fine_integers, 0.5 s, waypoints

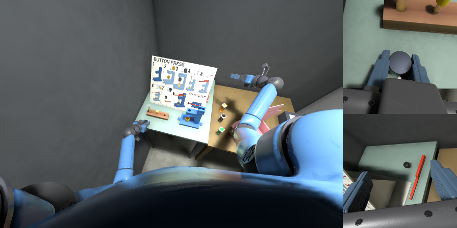R 632 -562 305, 84 24 -49, 4 -92 -38, 94. L 545 115 21, 63 -39 -67, -53 -85 0, 34. Base. Camera 97 -12 859, 50 -9 -86, -17 -99 0
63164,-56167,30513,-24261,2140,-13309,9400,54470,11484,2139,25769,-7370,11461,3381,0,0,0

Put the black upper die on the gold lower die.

63146,-56173,30520,-24260,2141,-13311,9400,53410,5540,5310,25623,-7657,11404,2393,0,0,0
